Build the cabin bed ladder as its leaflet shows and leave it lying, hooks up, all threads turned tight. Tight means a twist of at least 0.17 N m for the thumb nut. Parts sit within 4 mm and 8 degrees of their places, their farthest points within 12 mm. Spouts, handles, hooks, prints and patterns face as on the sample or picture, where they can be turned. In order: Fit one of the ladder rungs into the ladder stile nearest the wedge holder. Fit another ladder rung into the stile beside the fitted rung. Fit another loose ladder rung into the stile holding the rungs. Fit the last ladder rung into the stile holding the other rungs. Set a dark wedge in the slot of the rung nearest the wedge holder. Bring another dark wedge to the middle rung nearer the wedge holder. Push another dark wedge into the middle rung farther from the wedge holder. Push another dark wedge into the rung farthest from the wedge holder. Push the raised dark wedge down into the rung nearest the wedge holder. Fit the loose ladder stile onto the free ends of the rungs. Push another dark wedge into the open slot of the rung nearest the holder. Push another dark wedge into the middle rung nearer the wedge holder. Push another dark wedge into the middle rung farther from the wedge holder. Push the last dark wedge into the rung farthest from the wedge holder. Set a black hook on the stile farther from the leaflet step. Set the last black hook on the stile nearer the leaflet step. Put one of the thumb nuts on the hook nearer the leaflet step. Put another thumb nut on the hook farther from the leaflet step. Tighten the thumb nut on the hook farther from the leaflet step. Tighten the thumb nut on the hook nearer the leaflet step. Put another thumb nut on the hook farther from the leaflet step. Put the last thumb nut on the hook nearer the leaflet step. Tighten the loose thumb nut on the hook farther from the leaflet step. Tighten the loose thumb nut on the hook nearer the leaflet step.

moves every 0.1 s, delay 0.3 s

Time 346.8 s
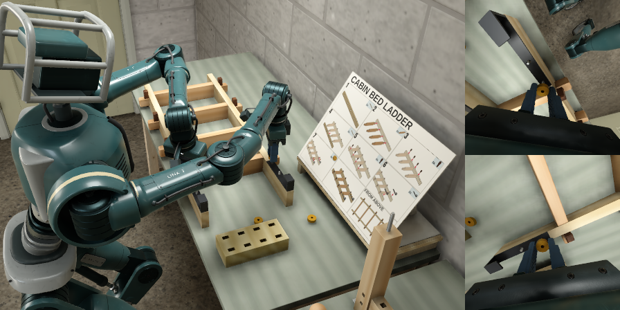C537 R530721533500600500487500599023e496674467 L470722512508598517409500542023e453663576

R499504500 L500504500
R499504500 L500504500
R500503500
hold
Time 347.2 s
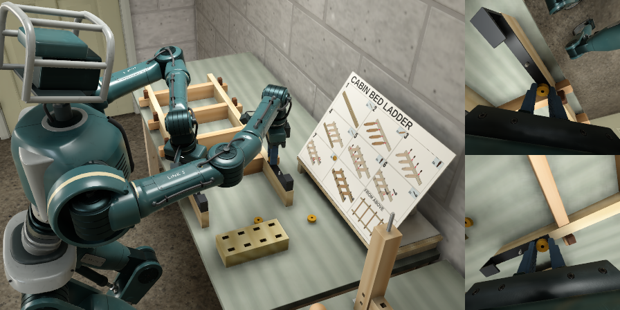C537 R530723533500600500487500599023e496675466 L470724512508598517409500542023e453665576

hold
hold
hold
L500500500
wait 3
L500500500500500500515
hold
hold
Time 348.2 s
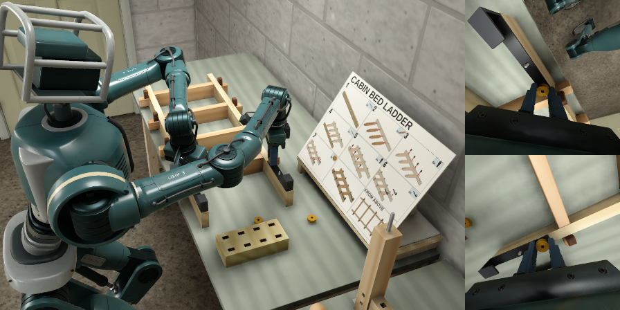C537 R530724533500600500487500599023e496675466 L470725512508598517409500542023e453665576

hold
hold
hold
L501501500497500501500
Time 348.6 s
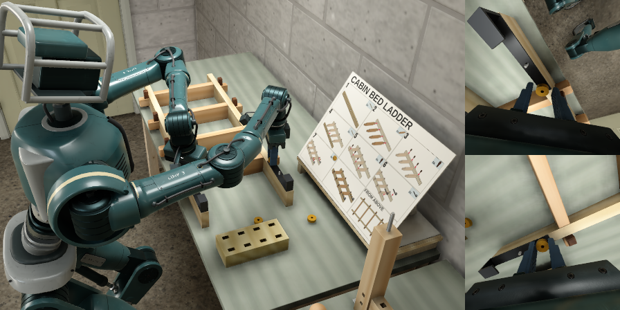C537 R530724533500600500487500599023e496675466 L469725512508598517409500542038e453665576

L501501500494500503500
L500500500492500504500
L499499499491500504500
L500499499492500504500
L500500500493500503500
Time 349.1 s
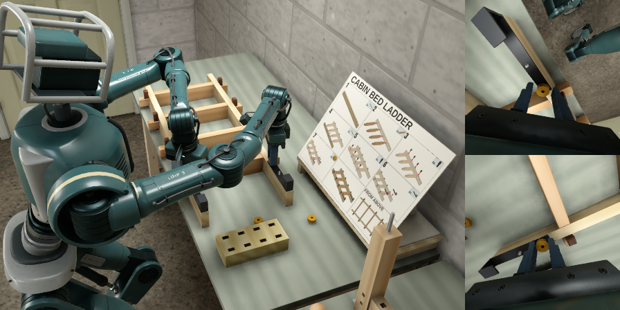C537 R530724533500600500487500599023e496675466 L470725511505599511409500542038e452666578

L500500500
hold
hold
L500500500500500500463
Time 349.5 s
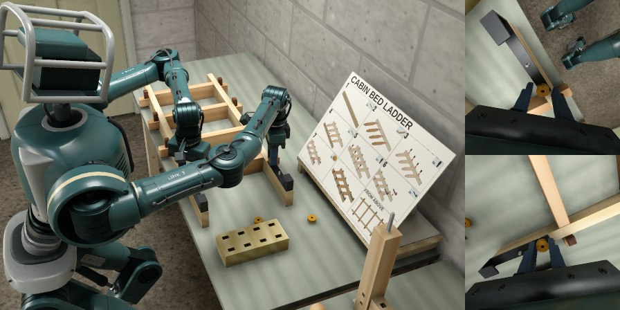C537 R530724533500600500487500599023e496675466 L470724511500600500409500541038e449670583

hold
hold
hold
hold
hold
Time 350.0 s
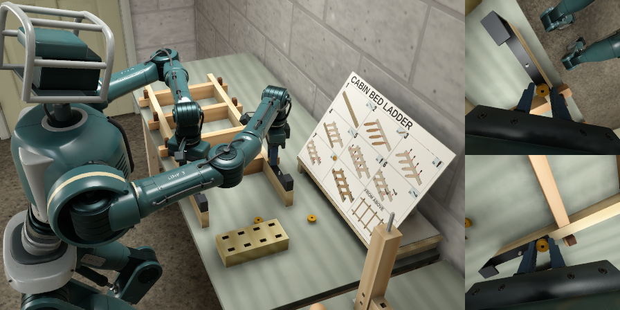C537 R530724533500600500487500599023e496675466 L469724511500600499409500542027e448670584

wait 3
L500501500
hold
hold
R500502500500520501500 L500501500500522501500
R500502500500541501500 L500501500500544501500
R500502500500548500500 L500501501500551500500
R499502500500548500500 L500501501500551500500
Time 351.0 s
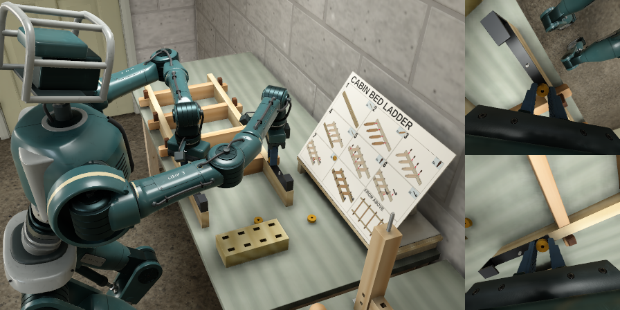C537 R530724533500600500499500600023e496676466 L469724511500600499416500553023e448670584

R499502500500549500500e500500500 L500501500500552501500e501501498
R500502500500549500500 L500501500501552501500
R500502500500548500500 L500501500500552500500
R499502500500548500500 L500501500500552500500
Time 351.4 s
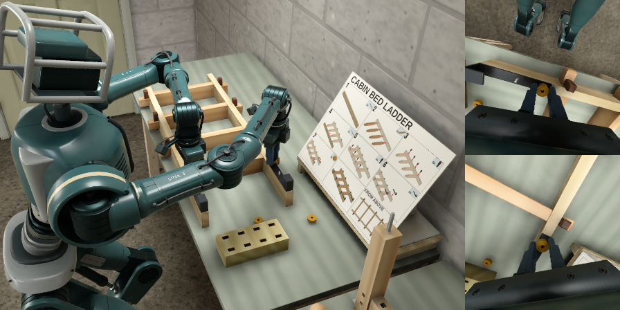C537 R530724533500600500559500581023e496676467 L469724511500600499469501595023e448672584

R499502500500549500500 L500501500500551500500
R499502500500549500500e501499499 L500501500500552500500
R499502500500548500500 L500501500500552500500
R499502500500548500500 L500501500500552500500e500500500
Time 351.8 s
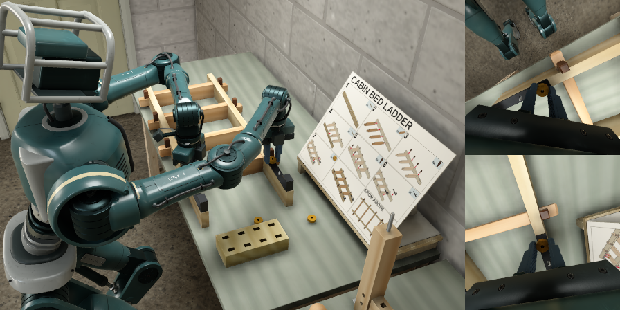C537 R530724533500600500598500521023e496677467 L469724511500600499546501589023e449673584

R499502500500548500500 L501501500500552500500
R499502500501549500500 L501501500500552500500
R499502500500549501500 L500501500500551500500
R499502500500549501500 L500501500500552500500
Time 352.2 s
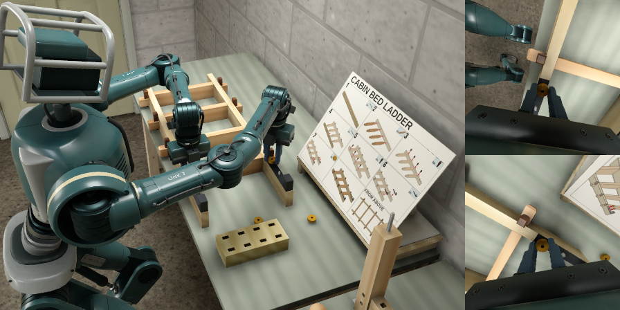C537 R530724533500600500587500450023e496676467 L469724511500600499596500529023e449674584

R499502500500548500500 L500501500500552500500
R499502500500548500500e501499500 L500501500500552500500e501500501
R499502500501549500500 L500501500500552500500
R499502500501549501500 L500501500500552500500
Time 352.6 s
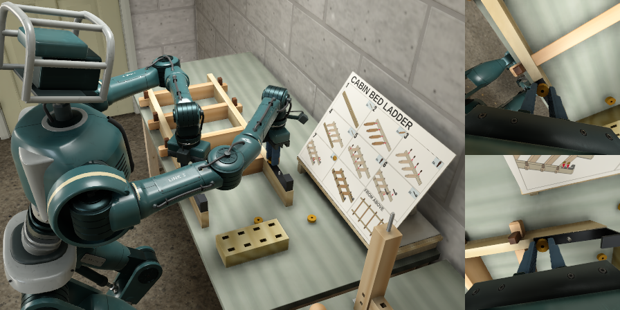C537 R530724533501600500522500402023e495678467 L469724511500600499583500444023e449676584

R499502500500548501500 L500501500500552500500
R499502501500548500500 L500501501500551500500
R499502501500549500500 L500501501500552500500
R499502501500548500500e499500498 L500501500500552500500e501498500
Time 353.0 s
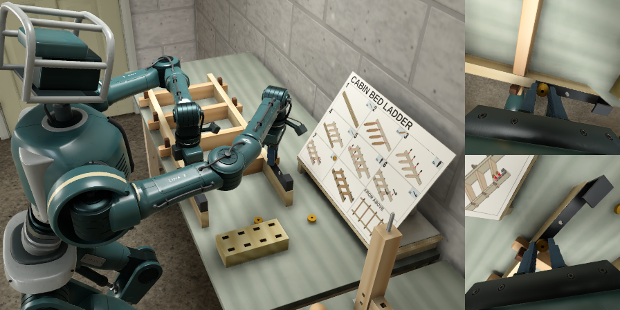C537 R530724533500600500459500409023e496678467 L469724511500600499528499404023e449676584

R499502501501548500500 L500501500500552500500
R499502501501545500500 L500501500500548500500
R500502501500528500500 L500501501500529500500
R500502501500510500500 L500501501500510500500
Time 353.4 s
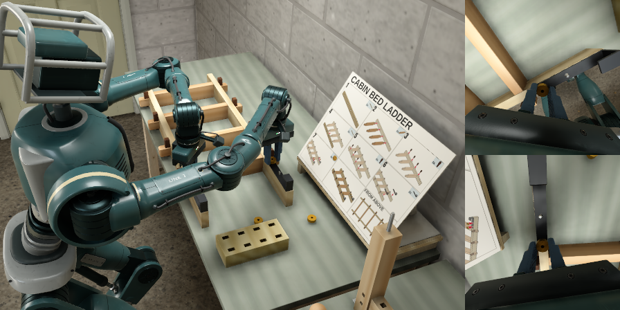C537 R530724533500600500408500460023e495678467 L469724511500600499451499413023e449677583

hold
hold
R500500500
hold
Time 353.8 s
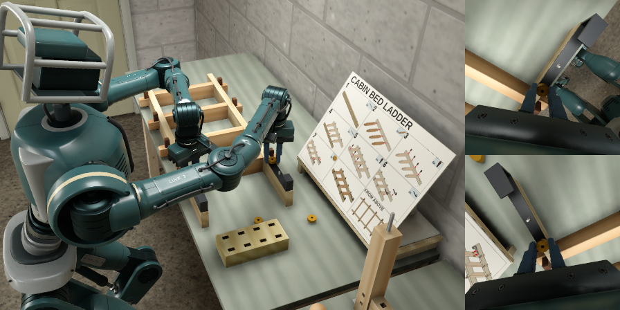C537 R530724533500600500400500493023e495679467 L469724511500600499423499436023e449677584

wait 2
R500501501500500500510 L501501500500500500510
R500502501500496500509 L501501500500495500500
R500501500500477500500 L500501500500476500500
R500500500500457500500 L500500500500457500500
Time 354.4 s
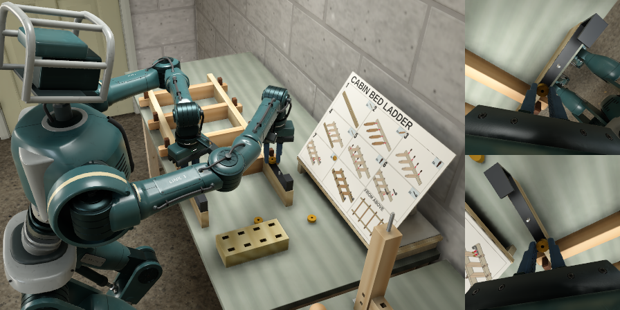C537 R530724533500600500400500493023e495679467 L469724511500600499423499436023e449677584

R500500500500448500500 L500500500500448500500
R500500500500447500500 L500500500500447500500
R500500500500447500500 L500500500501447500500e501495500
R500500500500447500500 L500500500501447500500
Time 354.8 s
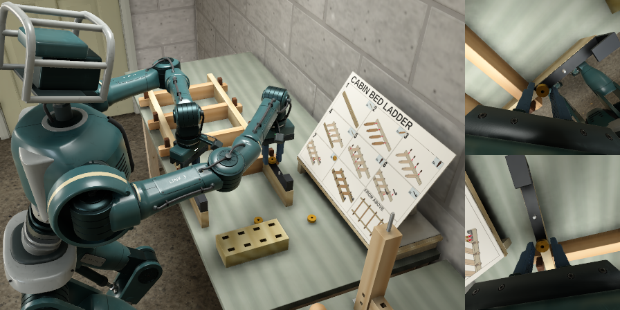C537 R530724533500600500409500459032e495679467 L469725511500600499449499414033e449677584

R500500500500446500500e501495499 L500500500500446500500
R500500500499447500500 L500500500500446500500
R500500500499447500500 L500500500500447500500
R500500500500447500500 L500500500500447500500
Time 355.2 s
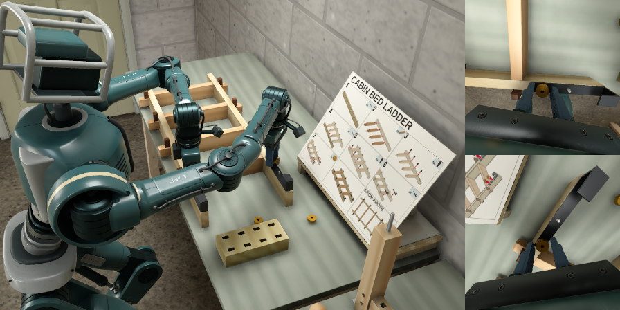C537 R530724533500600500467500406032e495679467 L469725511500600500528500404033e449676583

R500500500500447500500 L500500500500447500500e499495501
R500500500500447500500 L500500500501447500500
R500500500500447500500 L500500500501447500500
R500501499499447500500 L500500500500447499500
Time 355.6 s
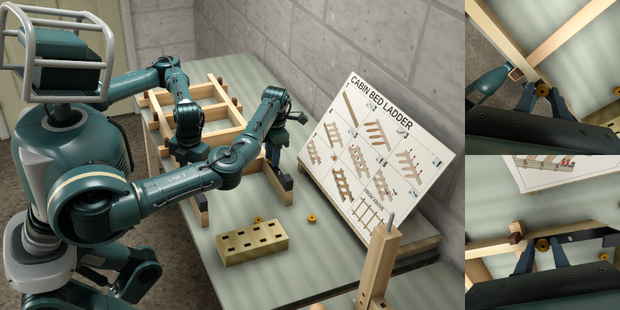C537 R530724533500600500546500411032e496678467 L469725511499600499589500455033e449676584

R500500500499447500500e500496499 L500500500500446499500
R500500500500447500500 L500500500500446500500e500497500
R501500500500446500500 L501500500500447500500
R500500500500446500500 L501500500500447500500
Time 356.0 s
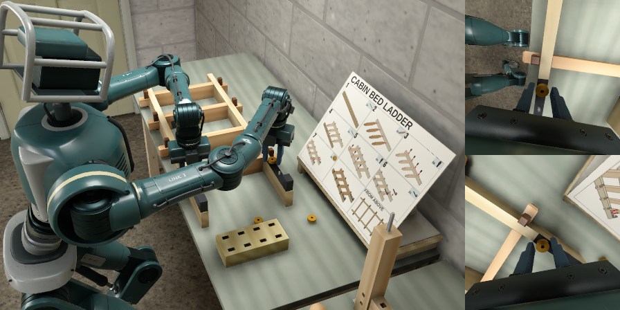C537 R530725533500600500596500473032e496678467 L469725511500600500594500535033e449674584

R499500501500447500500 L500501500500446500500e500496499
R500500500500447500500 L500500500500446500500
R500500500500447500500 L499499500500447500500
R500499500500447500500e501497500 L500499500500447499500
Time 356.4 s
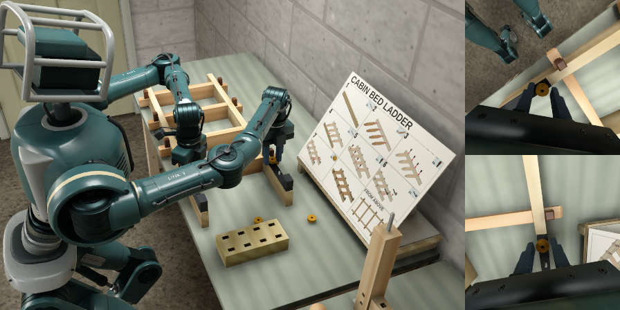C537 R530725533500600500585500552032e496676467 L470725511500600500539500592033e449674584

R500500500500447500500 L500500500500447499500
R501500500500446500500 L500500500500446500500
R500501500500446500500 L500501500500447500500
R500500500500451500468 L500500500500451500468e500495499
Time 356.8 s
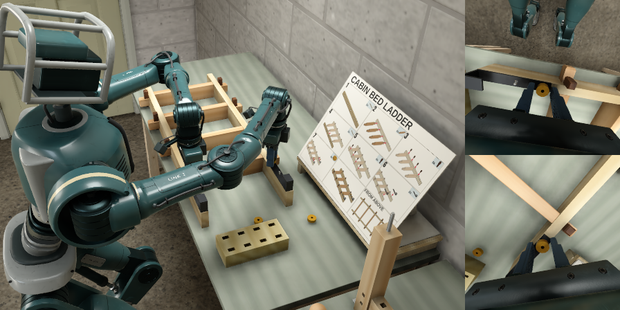C537 R529724533500600500511500599032e496676467 L470724511500600500450500587033e449671584

R500500500500470499500 L500500500500470500500
R500500500500494499500 L500500500500494500500
R500500500500522500500e500497500 L500500500500522500500e500500500
R500500500500544500500 L500500500499543500500
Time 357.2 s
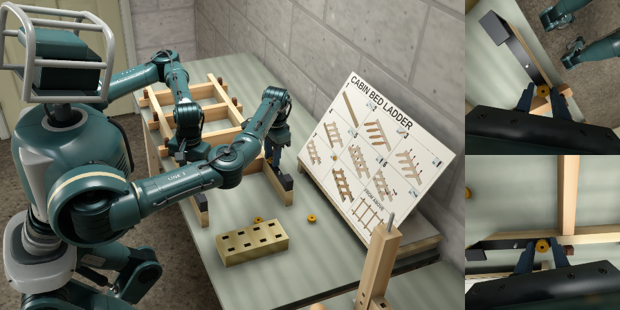C537 R530725533500600500445500583031e496676467 L469725511499600500406500535032e449670583

R500500500500552500500 L500500500499552500500
R500500500500553500500 L500500500500553500500
R500500500500554500500 L500500500500554500500
R500500500500554500500e500499500 L500500500500554500500
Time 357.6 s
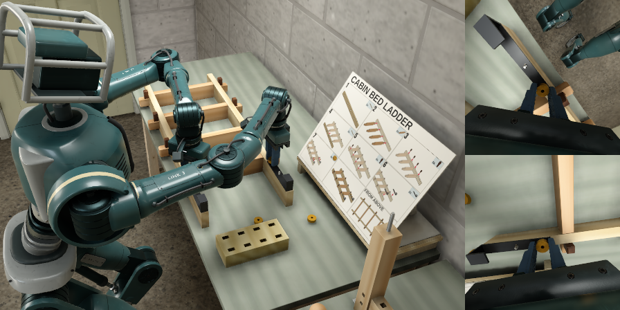C537 R530724533500600500468500595024e496676466 L469725511499600499418500557023e448670584

R500500500500553500500 L500501500500553500500
R500500500500553500500 L500501500500554500500
R500500500500553500500 L500501500500554500500
R500500500500554500500 L500501500500553500500e500501500
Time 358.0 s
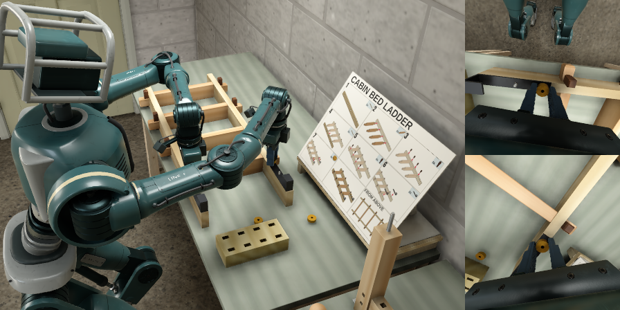C537 R530725533500600500547500588024e496676467 L470725511500600500486500599023e449673584

R500500500500554500500 L500501501500553500500
R500500500500554500500e500498498 L500501501500554501500
R500500500500553500500 L500501501500554501500
R500500500500553500500 L500500500500553500500
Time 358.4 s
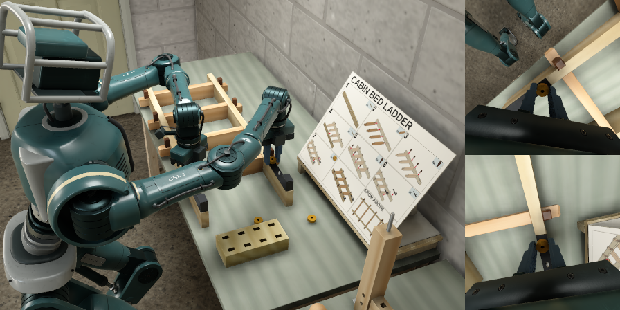C537 R530725533500600500597500526024e495677467 L469725511500600499562500578023e449674584

R499500500500554500500 L500500500500553500500
R499500500500554500500 L500501500500554500500e500500500
R499500500500553500500 L501501501500554500500
R499500500500553500500 L501501501500553500500
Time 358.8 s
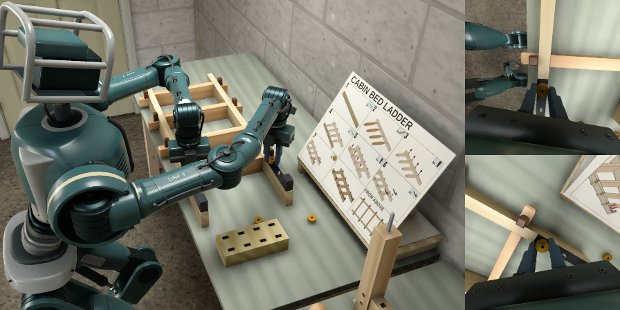C537 R530725533500600500585500447024e495677467 L469725511500600499600500507023e449675584

R499500500500554500500e501498499 L501501501500553500500
R499500500500554500500 L501500500500554500500
R499500500500554500500 L501500500500554500500e501499500
R499500500500553500500 L501501500500553500500
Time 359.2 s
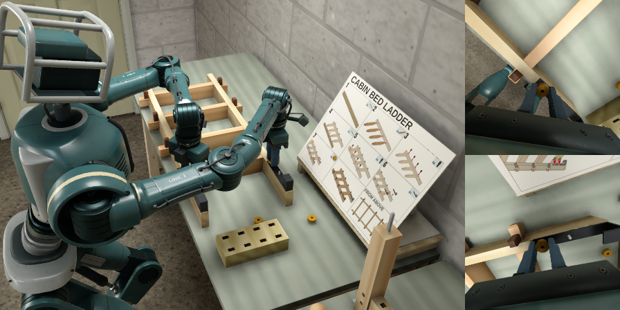C537 R530725533500600500519500402024e495678467 L469725511499600499573500432023e449676584

R499500500500553500500 L501501500500554499500
R499500500500554500500 L501501500500554500500
R499500500500554500500 L501501500500554500500
R499500500500549500500 L501501500500549500500
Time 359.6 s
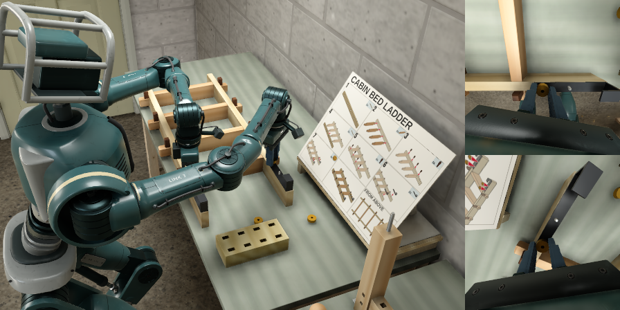C537 R530725533500600500441500419024e496678467 L469725511499600499501499400023e449676583

R499500500500530500500 L501500500499530500500
R499500500500510500500 L501500500499510500500
R500500500500502500500
L501500500500500500500
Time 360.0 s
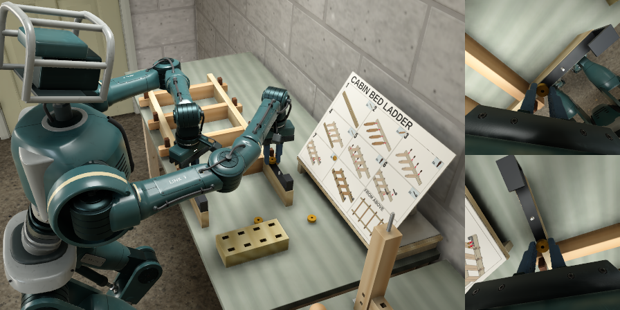C537 R530725533500600500401500486024e495680467 L469725511499600500429499430023e449678583

hold
R499500500500499500510 L501500500500499500510
R499500500500499500508 L501500500500499500509
R500500500500495500500 L500500500500495500500
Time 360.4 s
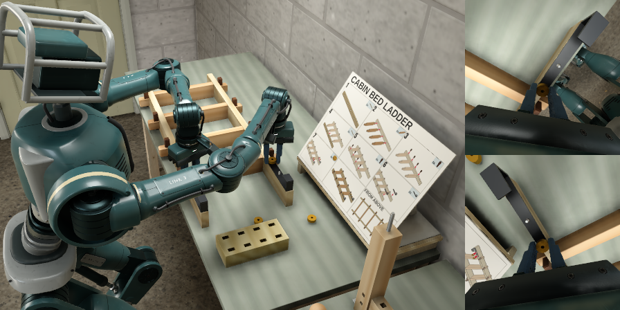C537 R530725533500600500400500495024e495680467 L469725511499600499422499437023e449678583

R501500500500477500500 L500500499500476500500e500495501
R500500500500457500500e501496500 L500500500500456500500
R500500500500448500500 L500500500500448500500
R500500500500447500500 L500500500500447499500
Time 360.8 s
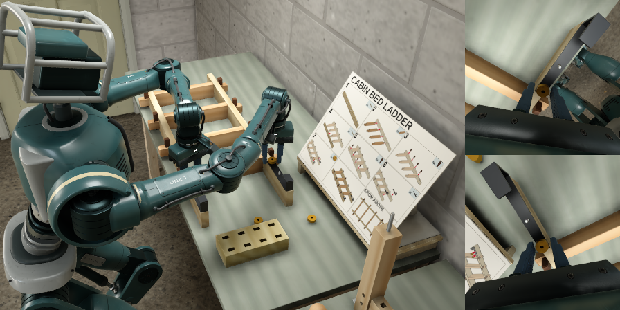C537 R529725533500600500400500492032e495680467 L470725511499600500424499435032e449678583

R500501500499446500500 L500501500500446500500
R500500500499446500500 L500500500500447500500
R500500500500447500500e501497500 L500500500500447500500
R500500500500447500500 L500500500501447500500
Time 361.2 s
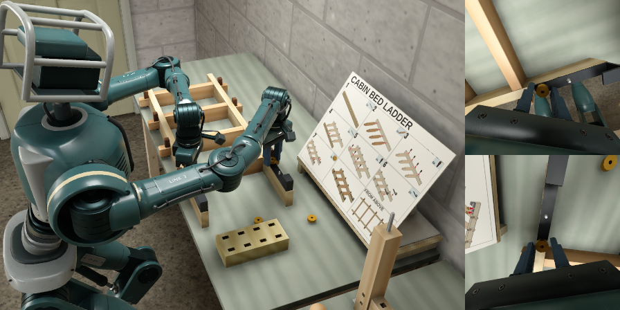C537 R530725533500600500431500427032e496679467 L470725511500600499488499401032e449676584

R501500500500446500500 L500500500501446500500
R500500500500446500500 L500500500500446500500
R500500500500447500500 L500500500500447500500
R500500500499447500500e500496500 L499500500500447500500e500494500
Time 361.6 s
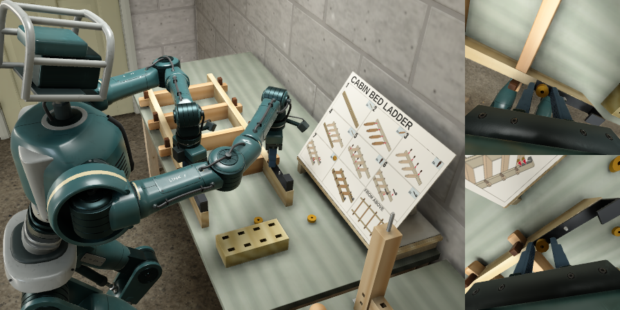C537 R530725533500600500517500401032e496678467 L470725511500600500571500430032e449676583

R500500500499446500500 L500500500500446500500
R500499500500446500500 L500499500500446500500
R500500500500446500500 L500499500500446499500
R500500500500446500500 L500500500500447499500
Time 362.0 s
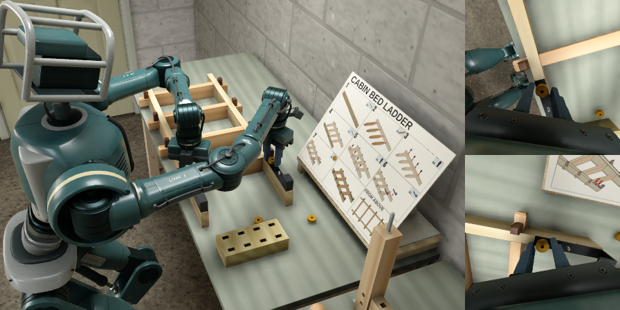C537 R530725533500600500577500437032e496677467 L469725511499600500600501494032e449675584

R500500500500446500500e500496499 L500500500500447500500e499495500
R500500500499447500500 L500500500500446500500
R500500500500447500500 L500500500500446500500
R500500501500446500500 L500501500500446500500
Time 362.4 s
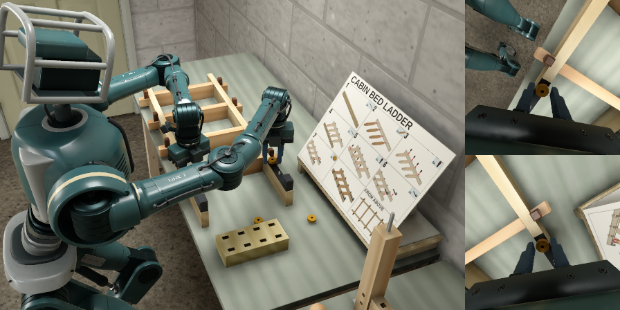C537 R530725533500600500599500514032e496677466 L469725511500600499572500569032e449674584

R501500500500446500500 L500500500500446500500
R500500500500447500500 L500500500500447500500
R500500500500446500500e501497499 L500500500500446500500e500495499
R500500500500447500500 L500500500500447500500
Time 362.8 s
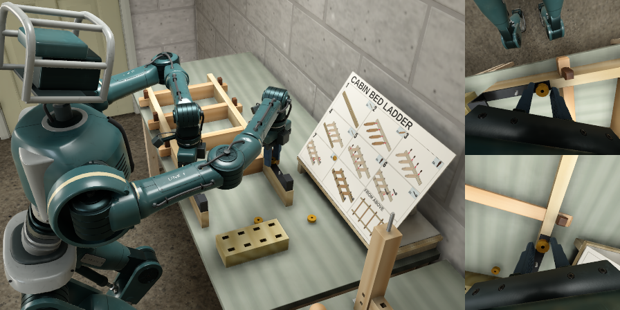C537 R530725533500600500557500582032e496677467 L469725511500600500498500600032e449673584

R500500500500447500500 L500500500500447499500
R500500500500450500468 L500500500500450500468
R500500500500469500500 L500500500500470500500
R500500500500494500500 L500500500500494500500
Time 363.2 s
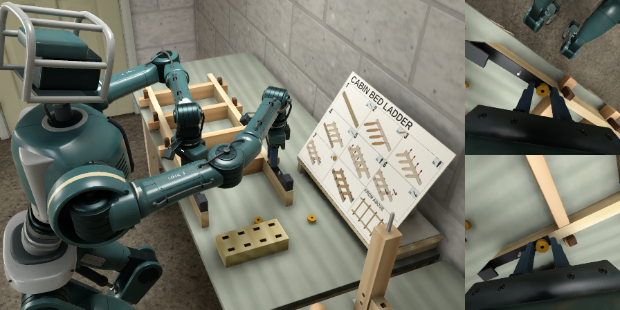C537 R530725533500600500479500598032e496676467 L469725511499600500426500567032e449672584

R500500500500522500500 L500500500500522500500
R500500500500543500500e501498499 L500500500500543500500e500500500
R500500500500552500500 L500500500500552500500
R500500500500554500500 L500500500500554500500
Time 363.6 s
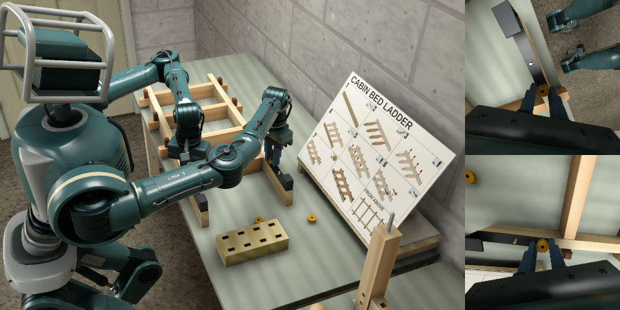C537 R530725533500600500438500579024e496676467 L469725511499600500404499528024e449671584

R500500500500554500500 L500500500500554500500
R500500500500554500500 L500500500500554500500
R500500500500554500500e500498499 L500500500500554501500e500500500
R500500500500553500500 L500500500500553501500
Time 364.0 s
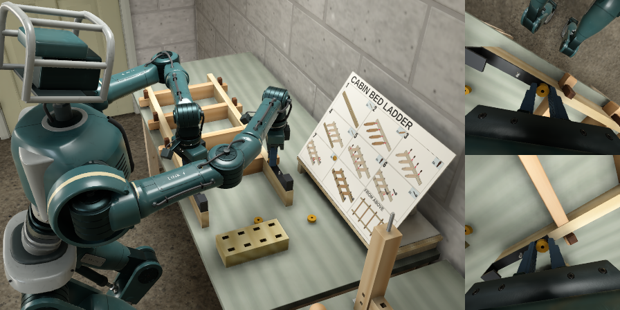C537 R530725533500600500506500600024e496676467 L469725511500600500447500585024e449672584

R500500500500553500500 L500500500500553500500
R500500499500553500500 L500500500500553500500
R500500499500554500500 L500500500500554501500
R500500500500554500500 L500500501500554501500
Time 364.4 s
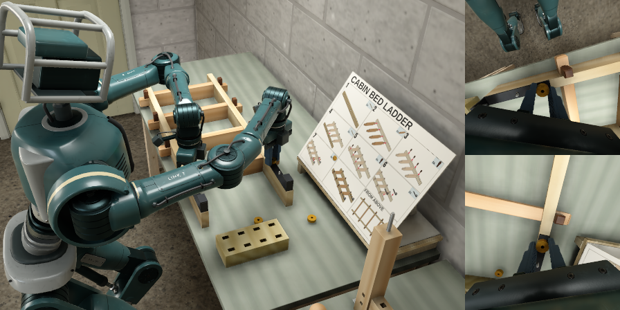C537 R530725533500600501578500563024e496676467 L470725511500600500526500597024e449673583

R499500500500553500500 L500500501500553500500
R499500500500553500500e500502499 L500500500500553500500e500499501
R499500500500554500500e501496500 L500500500500554501500
R499500500500554500500 L500500500500554501500
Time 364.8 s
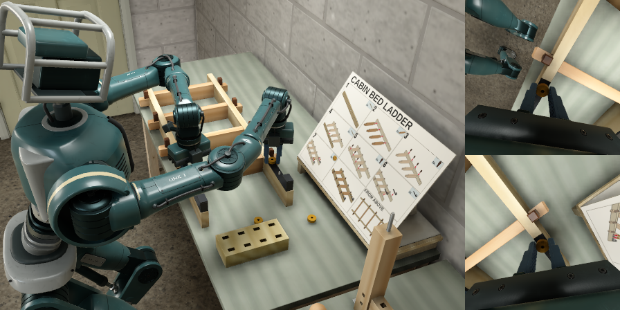C537 R530725533500600501599500486024e496678467 L469725511500600500589500546024e449675583

R499500500500553500500 L501500500500553500500
R499500500500553500500 L501500500500553500500
R499500500500554500500 L501500500500554500500
R499500500500554500500 L501500500500554500500e500499501
